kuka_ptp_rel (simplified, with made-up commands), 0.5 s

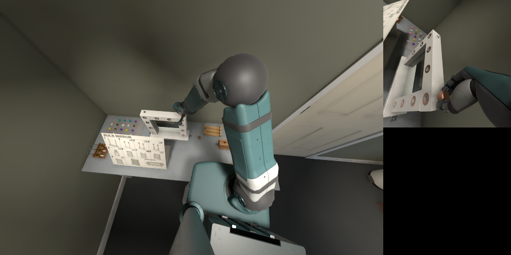R joints -42 31 122 -11 -20, 441 351 345, 18 -12 -98, 53 85 0, 23, tips 15 27 125, 21 65 126, 4 66 125. Torso joints 875. Base. Head 12 62. Camera 3 187 1028, 46 10 -88, 22 -98 0

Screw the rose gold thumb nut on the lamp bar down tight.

PTP_REL {A1 -0.05, A2 0.11, A3 -0.05, A4 -0.04, A5 0.04}
GRIP(3.8)
SET_thumb({thumb_x 3.5, thumb_y 27.5, thumb_z -10.2})
SET_index({index_x -0.9, index_y -16.5, index_z -7.2})
SET_middle({middle_x 1.0, middle_y -7.2, middle_z -3.2})
